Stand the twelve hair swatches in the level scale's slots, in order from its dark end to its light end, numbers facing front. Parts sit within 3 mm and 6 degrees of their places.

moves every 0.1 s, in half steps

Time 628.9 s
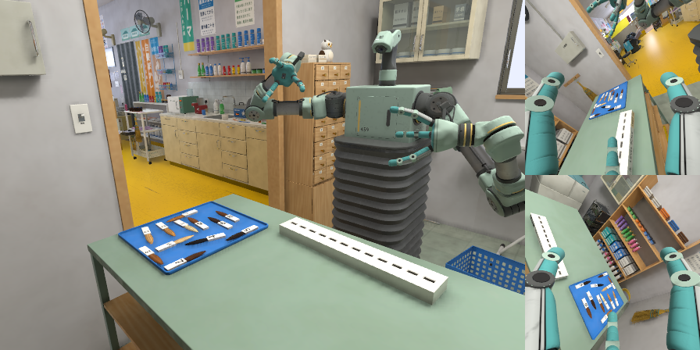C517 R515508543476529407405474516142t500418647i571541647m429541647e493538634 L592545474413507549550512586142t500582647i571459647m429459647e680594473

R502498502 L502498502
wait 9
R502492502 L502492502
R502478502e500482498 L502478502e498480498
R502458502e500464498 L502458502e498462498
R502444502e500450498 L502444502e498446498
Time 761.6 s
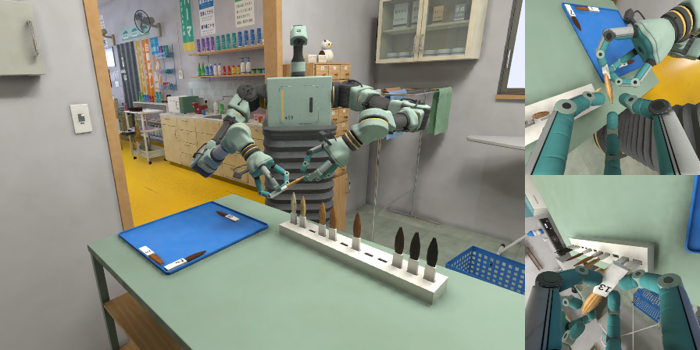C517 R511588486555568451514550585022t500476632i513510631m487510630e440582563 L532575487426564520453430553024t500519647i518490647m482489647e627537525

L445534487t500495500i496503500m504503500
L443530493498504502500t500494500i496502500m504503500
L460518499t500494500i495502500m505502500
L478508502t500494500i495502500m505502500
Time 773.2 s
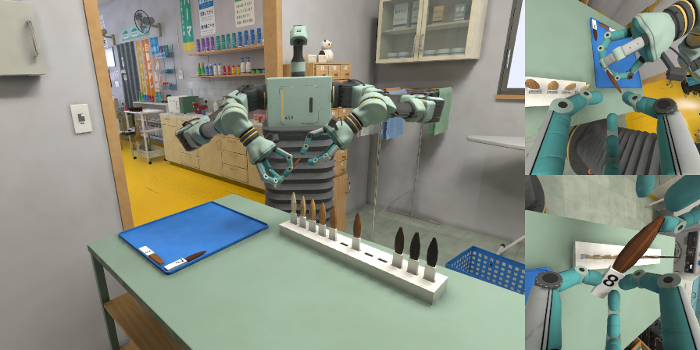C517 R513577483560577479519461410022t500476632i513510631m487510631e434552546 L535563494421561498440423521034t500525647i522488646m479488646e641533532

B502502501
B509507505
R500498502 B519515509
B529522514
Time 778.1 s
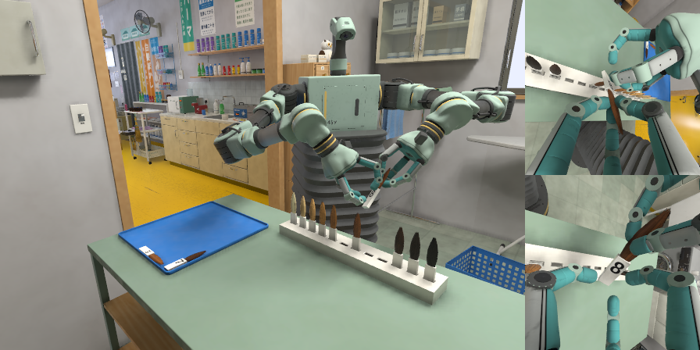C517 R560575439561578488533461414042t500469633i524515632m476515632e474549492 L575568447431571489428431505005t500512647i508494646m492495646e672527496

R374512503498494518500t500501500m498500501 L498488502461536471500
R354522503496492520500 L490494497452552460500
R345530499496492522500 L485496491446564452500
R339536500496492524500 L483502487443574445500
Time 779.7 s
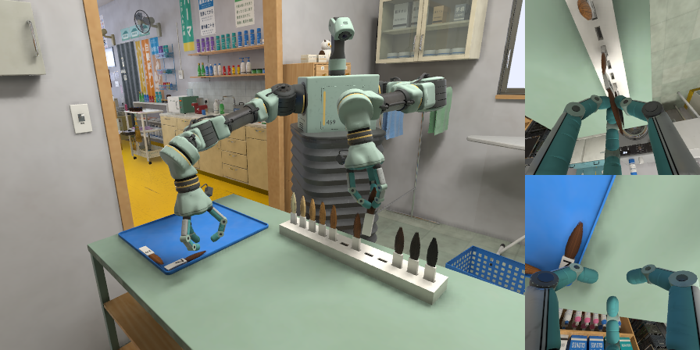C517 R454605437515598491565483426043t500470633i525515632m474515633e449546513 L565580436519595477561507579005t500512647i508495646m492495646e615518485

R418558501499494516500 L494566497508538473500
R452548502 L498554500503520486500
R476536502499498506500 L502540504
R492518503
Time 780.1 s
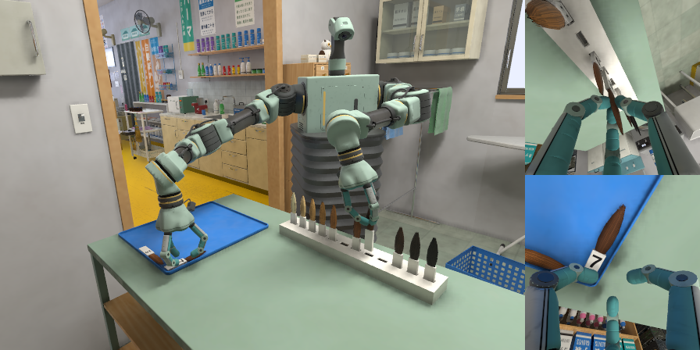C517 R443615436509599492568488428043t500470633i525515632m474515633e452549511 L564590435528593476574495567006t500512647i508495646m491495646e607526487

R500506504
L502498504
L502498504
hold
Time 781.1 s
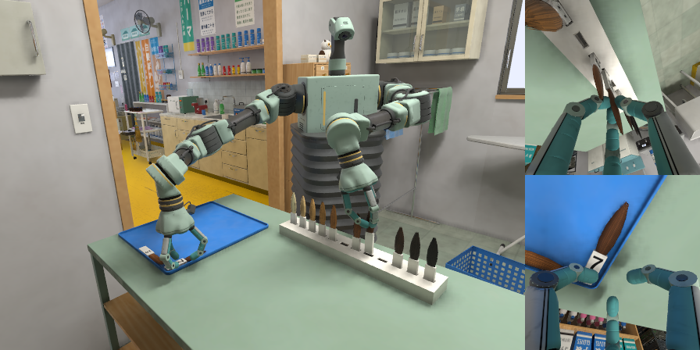C517 R443616436508599491568488428043t500470633i525515632m474515633e452549511 L564591435527593476574496567006t500512647i509495646m491495646e608526486

hold
hold
hold
L502498504498498500500
R504500502 L500498502494496499500
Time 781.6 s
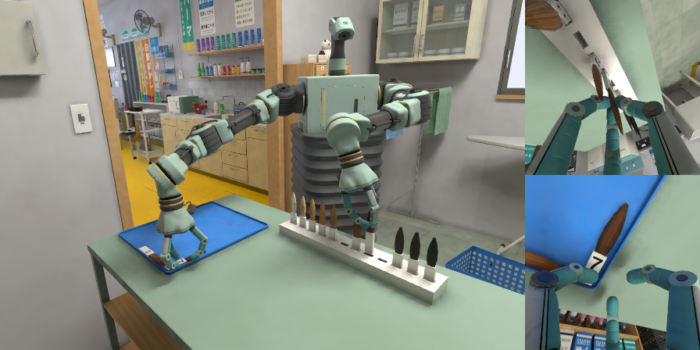C517 R443616436508599491568488428043t500470633i525515632m474515633e452549511 L564591435528593476573496568006t500512647i509495646m491495646e608526486

R504502502500498500500 L500502502494496499500
R504504502 L500506502
R502502502 L504510502
R502502504 L504512504
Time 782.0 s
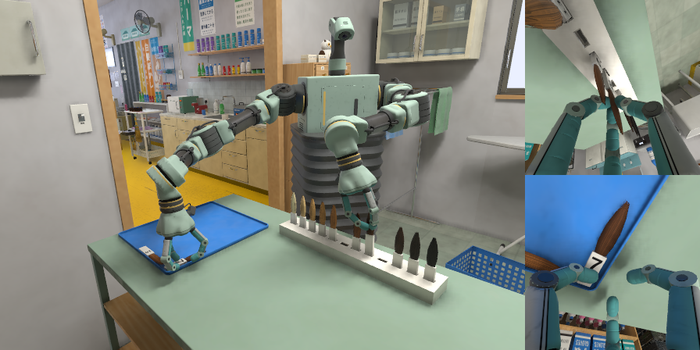C517 R443617436509599491569488428043t500470633i525515632m474515633e453550510 L564593435529592474572497569006t500512647i509495646m491495646e607527487

R502502504 L504512504
R502504504 L502512504
R502504504 L502512504
R504504504 L502512504
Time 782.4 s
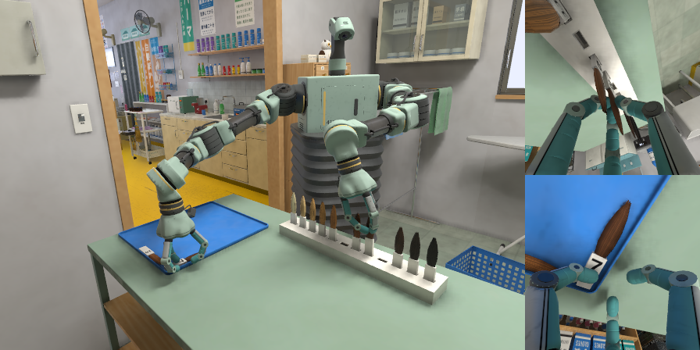C517 R443618436509599491569488428043t500470633i525515632m474515633e453550510 L564595435529592474572497569006t500512647i509495646m491495646e607529487

R504502504 L502512504
R504502504 L502512504
R502500504
L502502504
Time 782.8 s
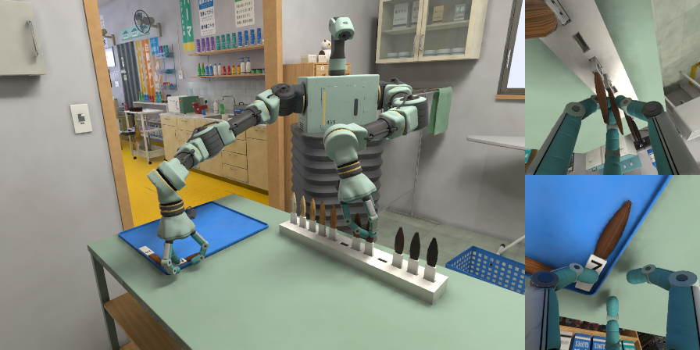C517 R443619436509599491569488428043t500470632i525515632m474515633e453551510 L564598435529592474572497569006t500512647i509495646m491495646e607531487

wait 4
R502498504
hold
hold
R503500510 Lt500493497i498505498m503505498
R501502516t500499501 Lt500498499i499501499m501501499
R502502526 Lt500501500i501500500m499500500
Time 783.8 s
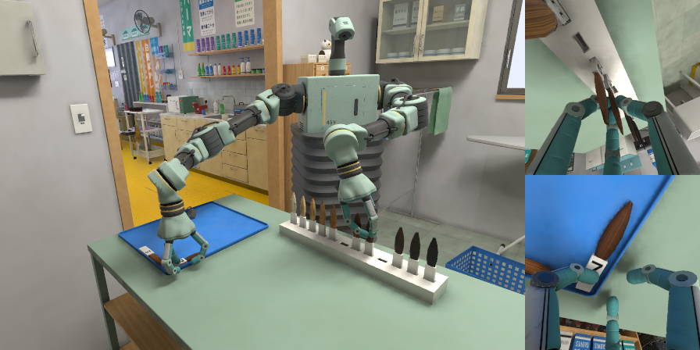C517 R443620437508599491569488428043t500471632i525515632m474515633e453551511 L564598435529592474572497569006t500512647i509494646m491495646e607531487

R503500534 Lt500502500i502499500m498499500
R503500538t500498502 Lt500503500i503499500m497498500
R503500538 L502494504t500505499i506497500m494497500
R503500534t500497502 L502484504t500511499i511494500m489494500
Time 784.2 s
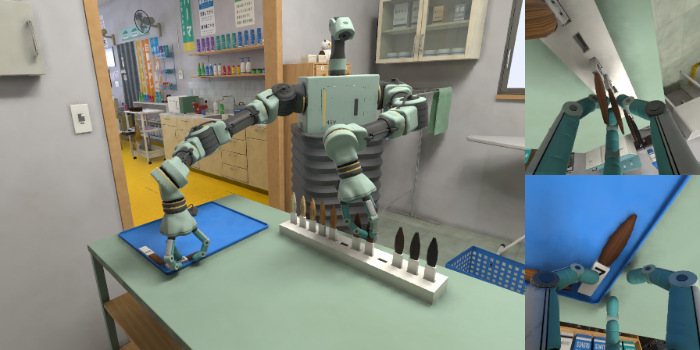C517 R443620442508599491569488428042t500471632i525515632m474515633e448551517 L564598435529592474572497569014t500516647i512493646m488493646e607531487

R502498528 L504466504500498502500
R502492520500500500500t500496503 L511438507503490506500t500506500
R497484514502500502500 L519412512505476512500
R488486519509500507500 L536400523512452523500
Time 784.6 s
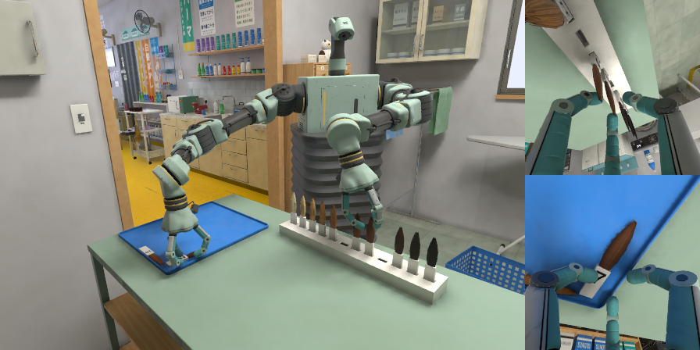C517 R443619445508599492569489428044t500469634i525515632m474515633e445550520 L565589436527593477569498573033t500525646i521487646m479488646e609525486

R478490526513500513500 L549402532519432533500
R480498526513500515500t500501499 L557422535523422532500
R486502519509500511500t500502498 L553442534524426528500
L540464527522442520500
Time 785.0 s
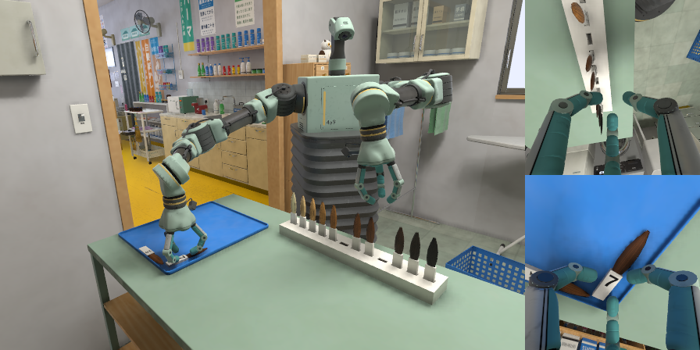C517 R439619449501600499569499428044t500469633i525515632m474515633e445549520 L573575441515599497534498594034t500526647i521487646m479488646e621514485

R496504504502500502500 L528478520515460513500
L515490513508478505500
hold
R502496504
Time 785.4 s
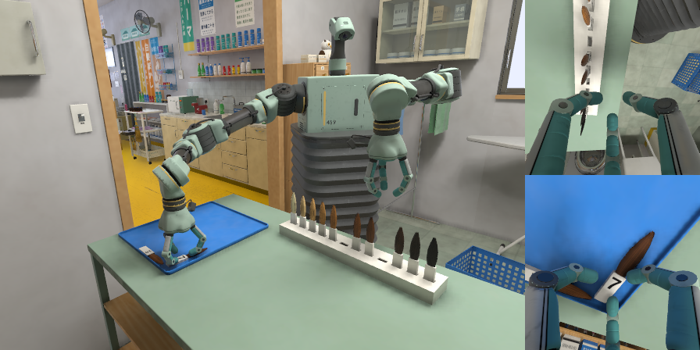C517 R438620449500600500569500428044t500470633i525515632m474515633e446550519 L576573444510599506516493598034t500526647i521487646m479488646e626512485

hold
hold
hold
hold
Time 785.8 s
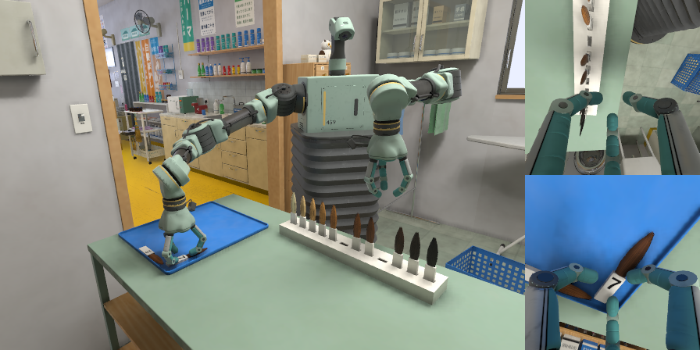C517 R438620449500600500569500428044t500470633i525515632m474515633e446549520 L576573444510599506516493598034t500526647i521487646m479488646e626512485

hold
R502486502
R504476502
R505456494496502498500 L502496504
R511446483494504495500
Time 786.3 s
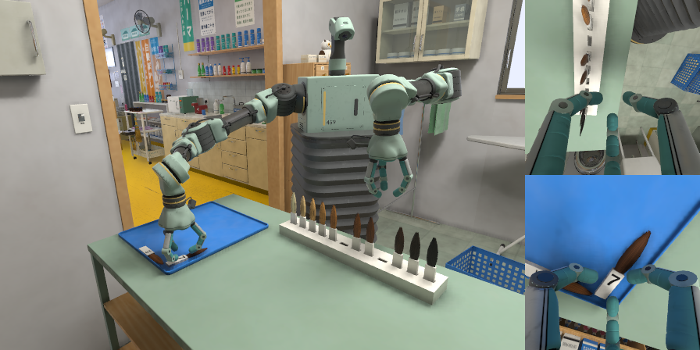C517 R439617449500600500569500428044t500470633i525515632m474515633e445548520 L576573444510599506516492598034t500526647i521487646m479488646e626512485

R517458466489508491500
R522484458487508487500
R521508464487508489500 L502498502
R512516477
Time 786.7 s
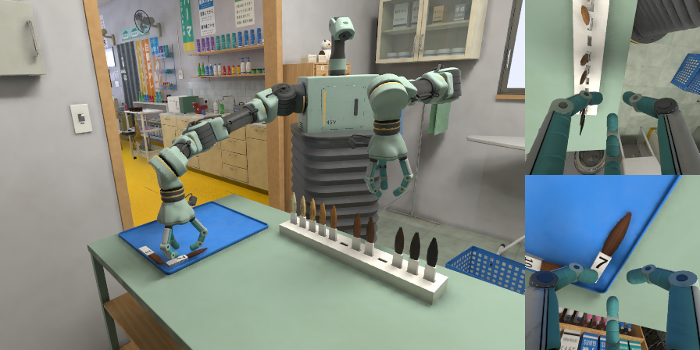C517 R442613442506600493566490425044t500470633i525515632m474515633e447548517 L576573444510599506516493598034t500526647i521487646m479488646e626512485

R507514491
R504510500498500498500
R502504504
R502502504
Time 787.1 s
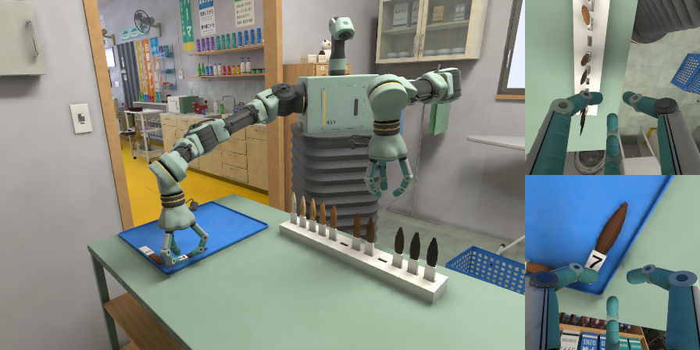C517 R442616441508599491565488425044t500470633i525515632m474515633e448549516 L576573443510599506516493598034t500526647i521487646m479488646e626512485

hold
hold
hold
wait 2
R502500504
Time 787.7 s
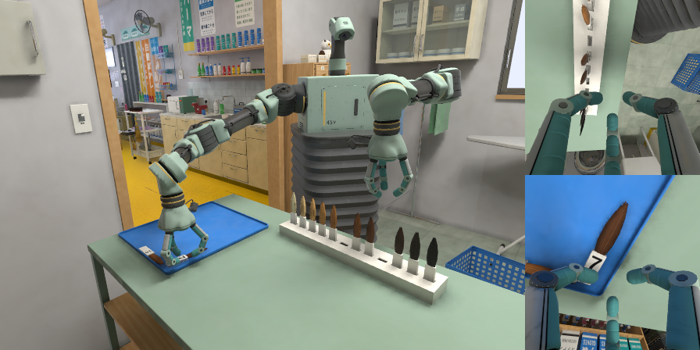C517 R442616441508599491565488425044t500470633i525515632m474515633e448550516 L576573443510599506516493598034t500526647i521487646m479488646e626512485

R500504502
R500508502
R502510502
R502510504
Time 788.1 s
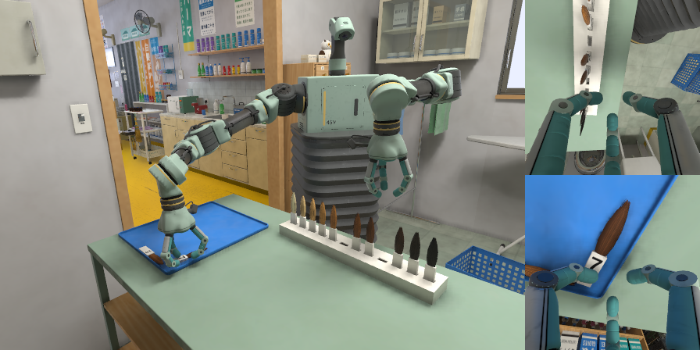C517 R442618440508599491565488425044t500470633i525515632m474515633e448550516 L576573443510599506516493598034t500526647i521487646m479488646e626512485

R502510504
R502506504
hold
hold
R503500508
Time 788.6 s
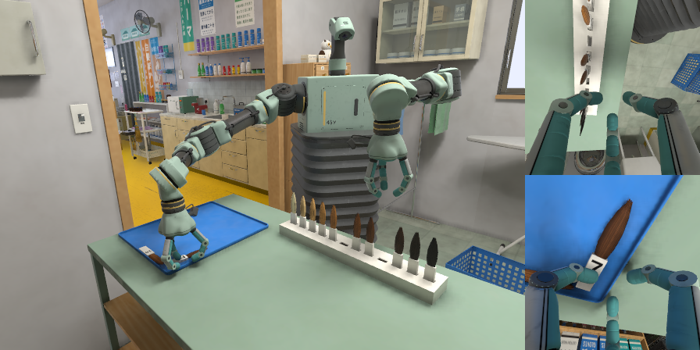C517 R442619441508599491565488425043t500470632i525515632m474515633e449551516 L576573444510599506516493598034t500526647i521487646m479488646e626512485

R503502512
R504502520t500500501
R504500526
R504500526
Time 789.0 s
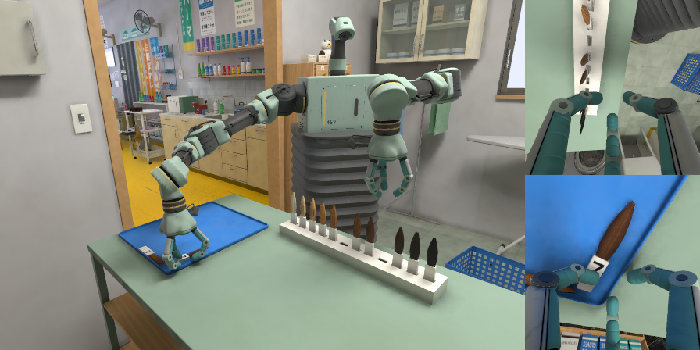C517 R442620443508599491565488425042t500472631i525515632m474515633e447551518 L576573443510599506516493598034t500526647i521487646m479488646e625512485

R502498522t500497502
R499490516500500502500t500497502
R497484514502500502500
R488484519509500507500t500497502
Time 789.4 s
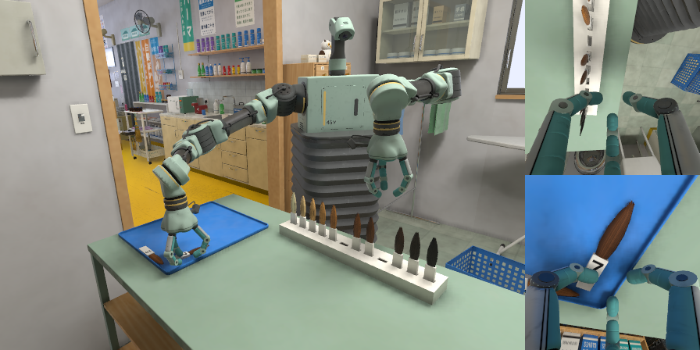C517 R442619445507599491565489425044t500470633i525515632m474515633e445550521 L576573443510599506516493598034t500526647i521487646m479488646e625512485

R480490526515500513500t500499500
R482498526515500513500t500501499
R488502519511500509500
R495504510
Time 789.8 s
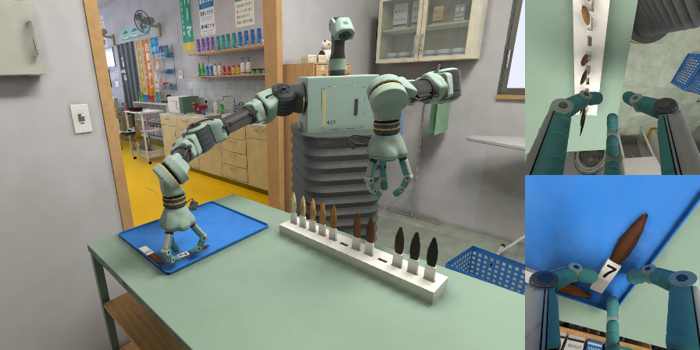C517 R439619449501600499565499424044t500470633i525515632m474515633e445549520 L576573443510599506516493598034t500526647i521487646m479488646e626512485

R499502506
hold
hold
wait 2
R500498504500502502500
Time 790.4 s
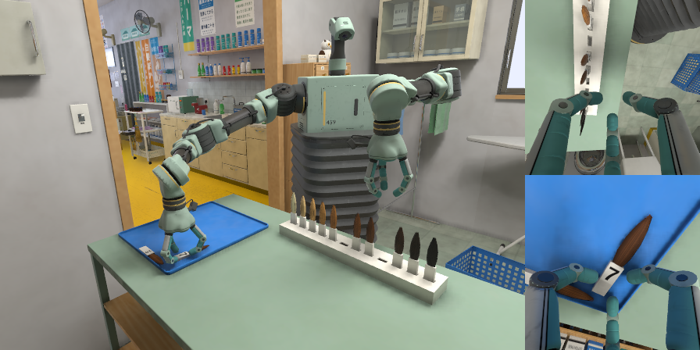C517 R438620450500600500565500424043t500470633i525515632m474515633e446550520 L576573443510599506516493598034t500526647i521487646m479488646e626512485

R500500504500504502500
R501502506
R502504504500504500500
R501502506
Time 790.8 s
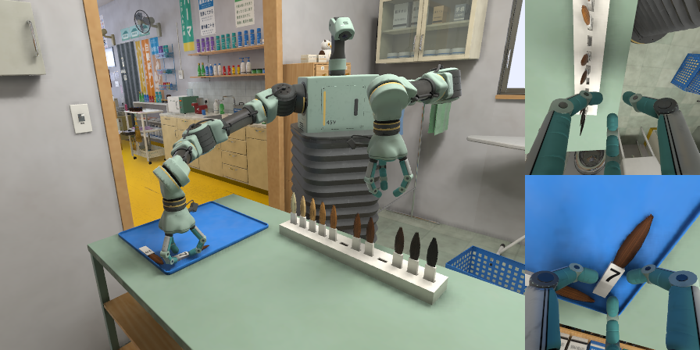C517 R438620450499600500564500423043t500470633i525515632m474515633e446550520 L576573443510599506516493598034t500526647i521487646m479488646e626512485

R499500506
R499502506498500502500
R501504506
R503506506496500502500
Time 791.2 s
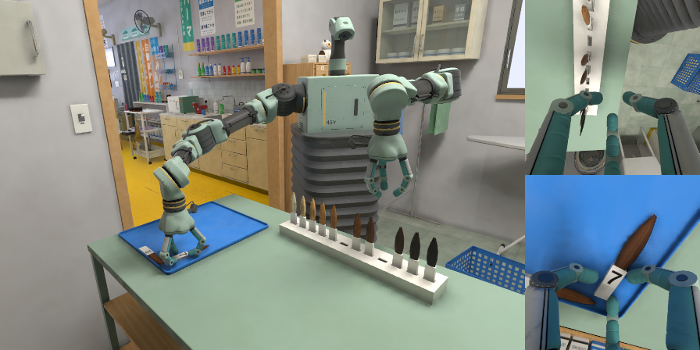C517 R438622450499600500563500423043t500470633i525515632m474515633e445550521 L576573443510599506516493598034t500526647i521487646m479488646e626512485

R502502504498500502500
hold
hold
Ri501500501
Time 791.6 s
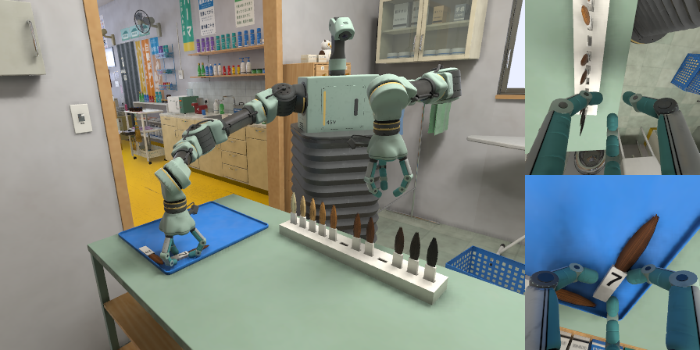C517 R438622451498600499563500423043t500470633i526515632m474515633e445550521 L576573443510599506516493598034t500526647i521487646m479488646e626512485

Rt500502500i500500501m501499500
Rt500506500i496498501m504497500
R502500504 L502496504
Rt500505500i496498500m504498500 L502494504500500502500
Rt500503500i496498500m504498500 L502492504498496504500
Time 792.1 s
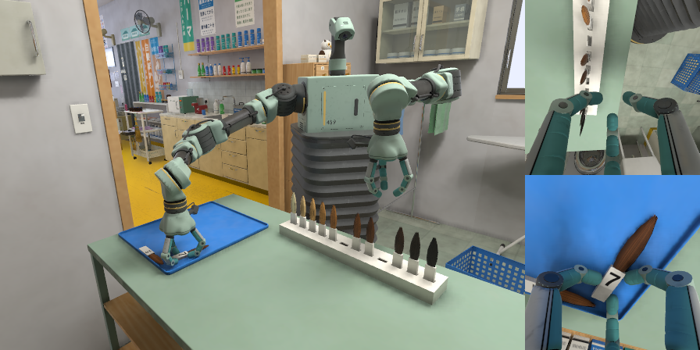C517 R438622451498600499563500423034t500476633i522513632m478512633e445550521 L576573444510599506516493598034t500526647i521487646m479488646e626512485

Rt500499500i496498500m504498500 L502492504499492506500
Rt500497500m500499500 L502492502499488510500
Ri496497501m499500500 L504492502497484512500
L502492504497482516500
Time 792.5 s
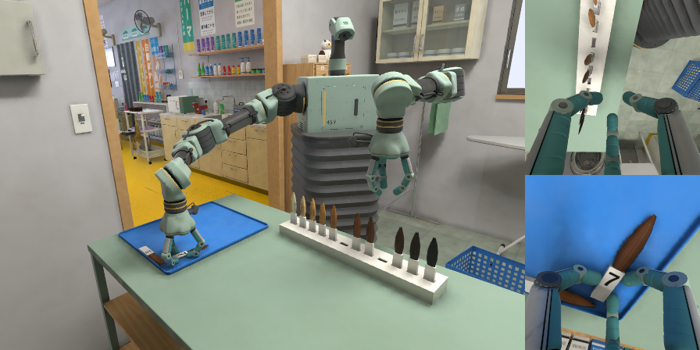C517 R438622451498600499563500423031t500474632i519511632m480511632e445551521 L576572443504600505511494599034t500526647i521487646m479488646e629511485

Ri497498500 L502494504498478518500
Rt500501500i501500500m501500500 L502494504498476522500
R500496502t500504499i498499499m503498499 L502496504500472524500
R500492502t500505498i495497497m506496497 L502496504500468528500
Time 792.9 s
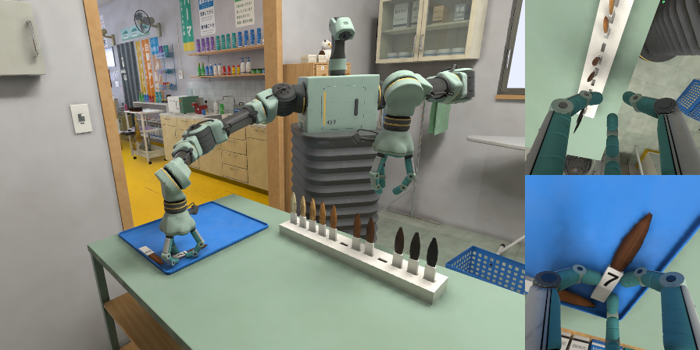C517 R438622451498600499563500423029t500474632i517510632m480512632e445551521 L576571444492600504497496600034t500526647i521487646m479488646e636512485

R506474503498500500500t500506498i493496496m507496496 L502496504503466530500
R516450503496502498500 L504496504503464532500
R544426498491506493500t500507497i496495497m504497498 L502496504505462534500
R578416493485510487500i498495498 L502498504507462536500
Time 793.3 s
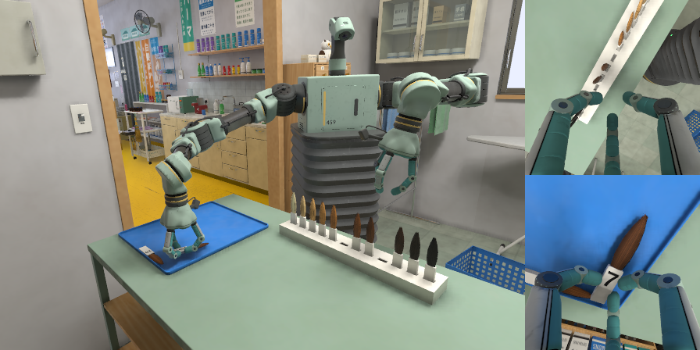C517 R440616450499600497563498422022t500476632i512510630m485510630e443548523 L575571444473596502477492597034t500526647i521487646m479488646e647516487

R609418487480514480500i499495499m502496499 L500498502509462535500
R631426483476516474500 L500500502511462535500
R645438478473518470500 L498500502513464535500
R649446477473520468500 L498502502515464537500
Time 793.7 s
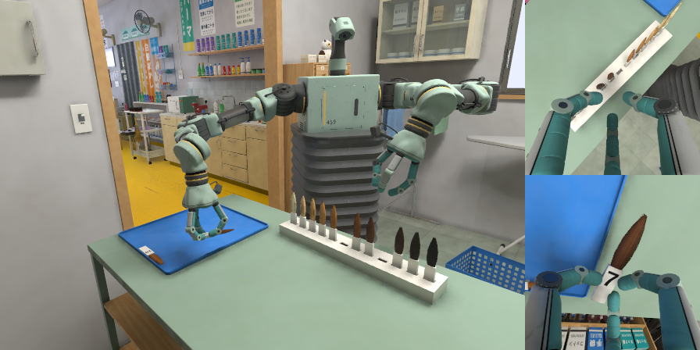C517 R461603447511598483554479418022t500476632i512510631m485511631e440544526 L574571444454589499459479589034t500526647i521487646m479488646e656522489

R653452477473520468500i499494498 L496502500515466537500
R653456477473520466500 L496502500515470535500
R655460477473518466500 L494502501515474531500
R655462477475518464500i499493498m501495499 L492504501517476529500
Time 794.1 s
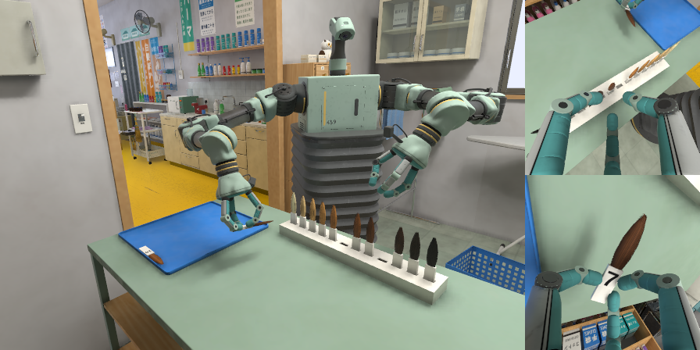C517 R487596442526590465538457418022t500476632i512510631m485510631e441546526 L573572443437577496449462577034t500526647i521487646m479488646e663529492

R655466477475518462500 L490504499516478527500
R654466475477518462500 L488506499514482523500
R654468475476516460500 L488506497512486519500
R656470475476514460500 L486506497509488515500
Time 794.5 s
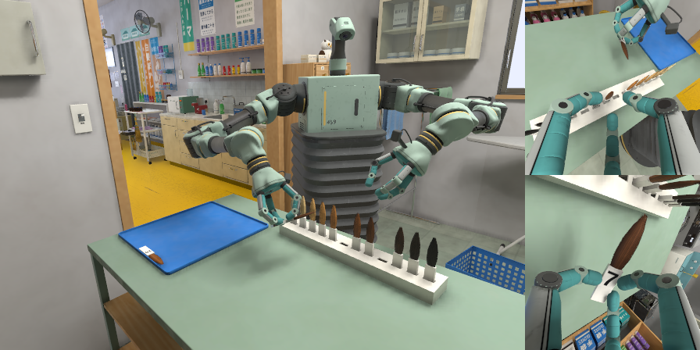C517 R514590436540577450518440422022t500476632i512509631m485510631e447554521 L570573442427568495447448567034t500526647i521487646m479488646e665535493

R647474477479512462500i501493498m500496499 L486506495507492511500
R633476479481512466500e571578464 L484506497
R603480483486510473500e564568472 L486504497
R573486490490506481500 L490502501
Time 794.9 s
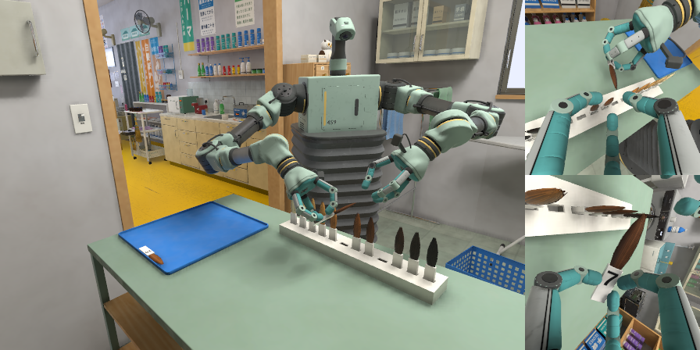C517 R538586432551561439498430429022t500475633i512509631m485510631e457566515 L567574441424564495448443564034t500526647i521487646m479488646e664538493

R542490496493504489500 L494500501
R520494500 L498498502500498500500
hold
hold
